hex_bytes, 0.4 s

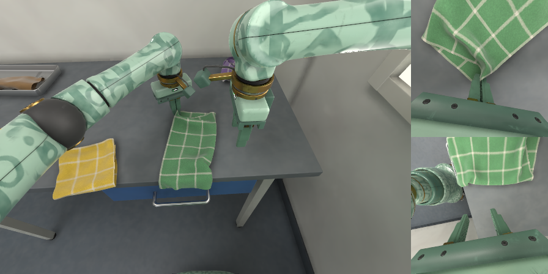R 77 329 272, -1 100 0, -7 0 100, 49. L -98 442 453, 0 100 0, -88 0 -47, 2. Base. Head 0 52. Camera 1323, 0 79 61, 100 0 0

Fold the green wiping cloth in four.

8008008008008008008DE78A7807FA7F2803A90FFF800800800800800
